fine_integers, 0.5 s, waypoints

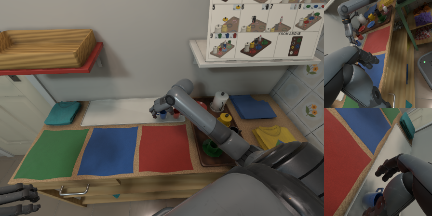R 532 -266 87, 17 -24 -95, 47 87 -14, 74, tips 16 1 124, 28 92 125, 6 92 125, -13 40 66. L 312 280 238, 0 0 -100, -17 99 0, 96, tips 17 13 122, 29 -106 123, 6 -107 125, -18 -107 121. Base. Head -28 48. Camera 120 -37 659, 59 -31 -74, -47 -88 0
53197,-26570,8663,6903,28182,-2911,7400,1638,148,12367,2768,9180,12491,560,9215,12457,-1312,4032,6637,31206,28003,23785,-2641,31262,9,9600,1689,1265,12196,2906,-10599,12349,560,-10691,12459,-1799,-10702,12099,0,0,0,-4899,8386

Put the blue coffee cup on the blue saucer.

54989,-26991,8439,-945,27720,-678,7354,1649,188,12366,2726,9144,12484,560,9158,12455,-1329,3997,6596,31213,27991,23780,-2641,31264,11,9600,1684,1264,12196,2906,-10598,12349,560,-10690,12459,-1799,-10702,12099,-1,-1,-3,-4881,8384
